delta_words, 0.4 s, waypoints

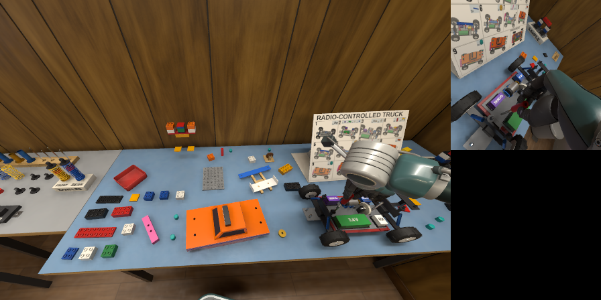R 377 409 245, 4 100 0, 95 -3 30, 5, tips 15 36 124, 24 55 125, 6 58 125, -10 42 56, -22 41 51. Base. Camera 1391, 0 67 74, 100 0 0

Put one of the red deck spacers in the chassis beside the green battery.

R down 5 tipaway 0 close 5t501511497i499494498m500496498r500500501l500500500 B500500500
